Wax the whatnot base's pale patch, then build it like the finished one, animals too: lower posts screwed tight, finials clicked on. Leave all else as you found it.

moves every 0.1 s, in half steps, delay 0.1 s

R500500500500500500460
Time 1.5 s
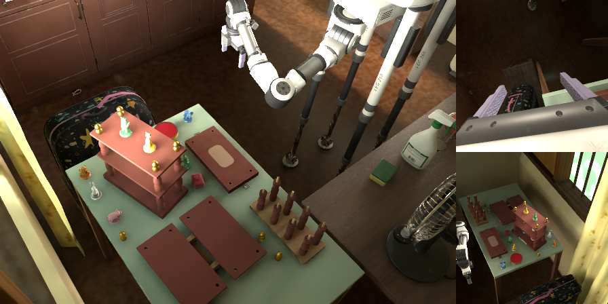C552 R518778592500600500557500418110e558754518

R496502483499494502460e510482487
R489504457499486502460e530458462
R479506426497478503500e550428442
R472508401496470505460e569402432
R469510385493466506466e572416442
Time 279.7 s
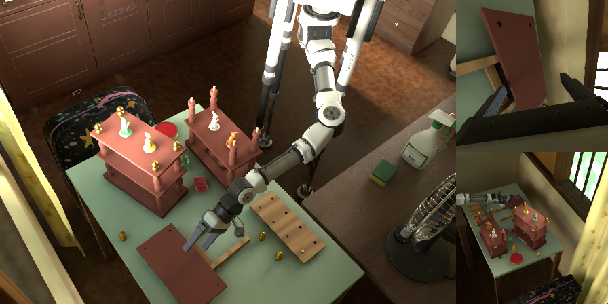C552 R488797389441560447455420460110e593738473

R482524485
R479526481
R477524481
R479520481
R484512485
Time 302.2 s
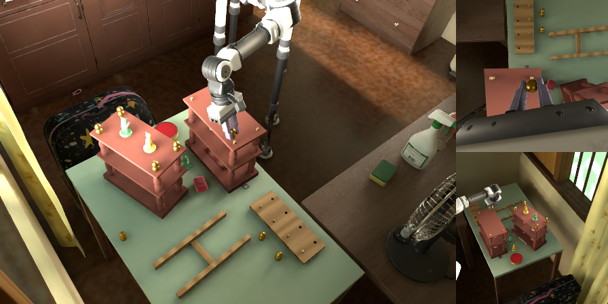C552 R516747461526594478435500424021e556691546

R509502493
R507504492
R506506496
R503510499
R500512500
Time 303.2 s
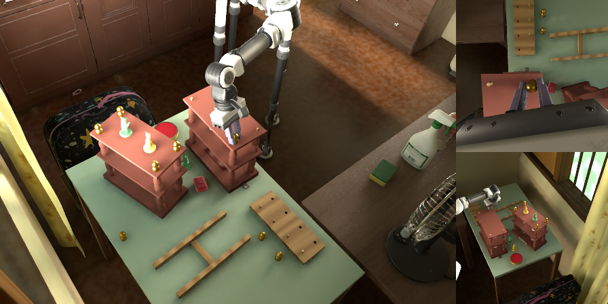C552 R518751459526594478435500424021e556694545

R500510500
R500516500
R500520500
R500524500
R501502498
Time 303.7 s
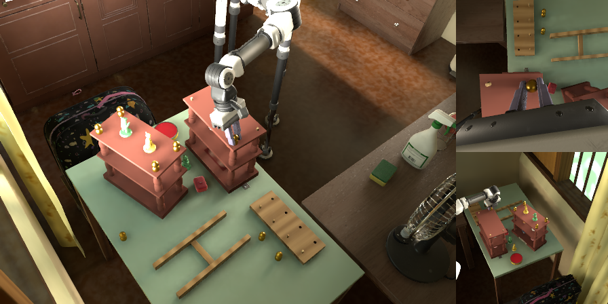C552 R518752459526594477435499424021e556694545

hold
hold
hold
hold
hold
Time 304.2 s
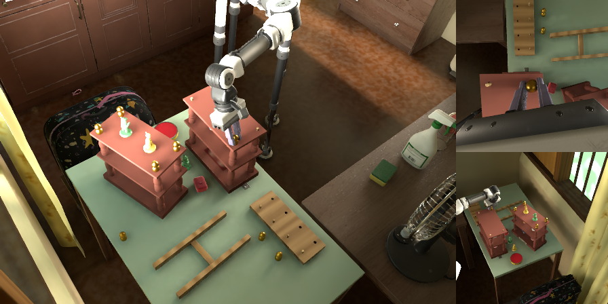C552 R518752459526594478435500424021e556695545

R500502500500500500518
hold
hold
hold
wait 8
R493478506
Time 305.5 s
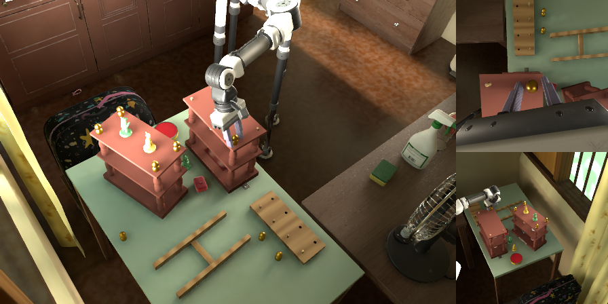C552 R518752459526594478435500424039e557695545

R487452512
R487428512
R491420507e482462508
R497446503
hold
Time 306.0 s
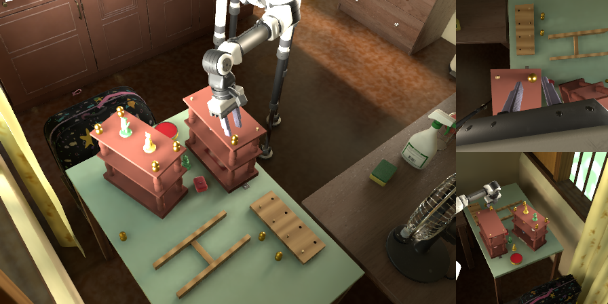C552 R516739461526594478435499424039e555689547

R500500500
hold
hold
B502502499
B506506498
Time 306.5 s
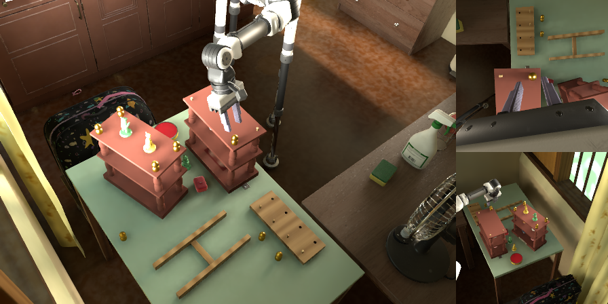C552 R515736461526594478435500424039e554687547

B510511496
B515515495
B519519493
B523523492
R501502498 B526526490
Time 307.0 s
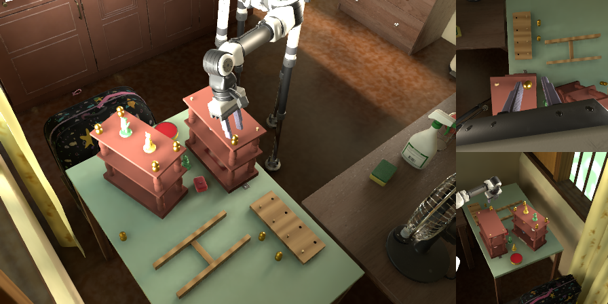C552 R516736453525594477434500425039e556687540

B530530489
B533533488
B536536487
B538538486
B540540486
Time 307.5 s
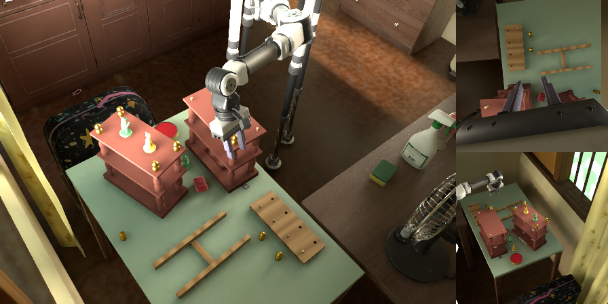C552 R518736433524594476430500428039e561687519

B542541485
B543543484
B544544484
B544544484
B545544484
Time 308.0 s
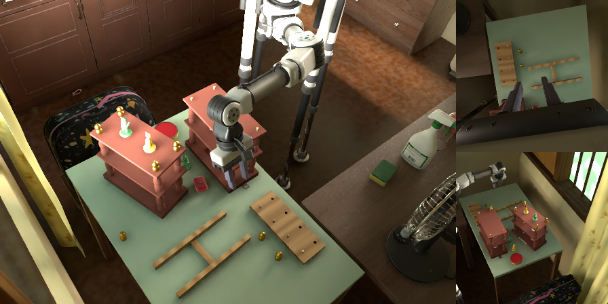C552 R519736407523594475426500432039e567687491

B544543484
B543542485
B541541485
B540540486
B538538486
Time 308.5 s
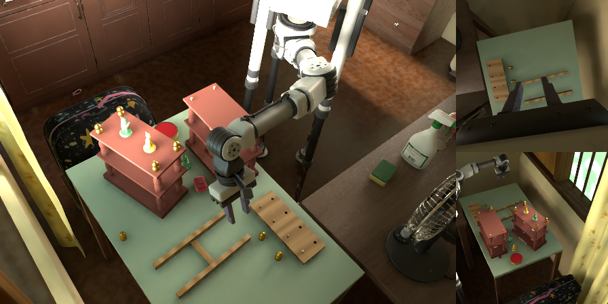C552 R518736381521594473423500437039e571687462

B535535487
B532532488
B528528490
B525525491
B522522492
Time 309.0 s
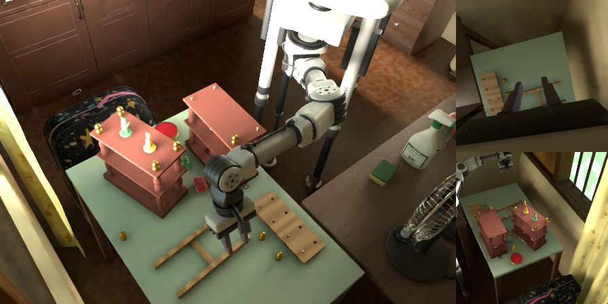C552 R517736360520594473420500440039e573687435

B518518494
B513513495
B509509497
B505505498
hold
